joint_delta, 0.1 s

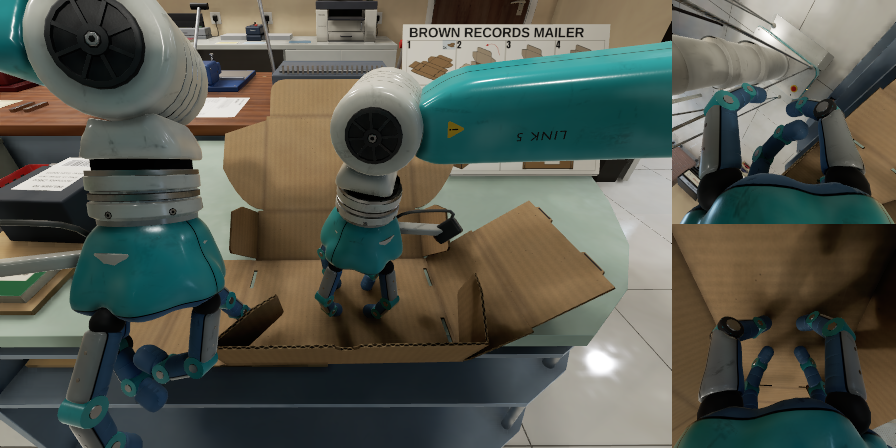R joints 64 18 -76 82 -117 76 119, 428 -11 757, 5 7 -100, -73 68 1, 40, tips 0 -27 123, 27 0 123, 0 27 123, -27 0 123. L joints 79 40 -96 112 -78 68 157, 268 117 825, -43 -2 -90, 21 97 -12, 0, tips 0 12 119, 34 0 123, 0 17 87, -99 0 106. Torso joints 440. Base. Head 1 35. Camera 163 2 1049, 81 2 -58, 3 -100 0

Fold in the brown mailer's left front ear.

R492500496496493487498501i507500503m500500500r501500500 L492466502482505497505501t500501501i501500500m500500501r499500499
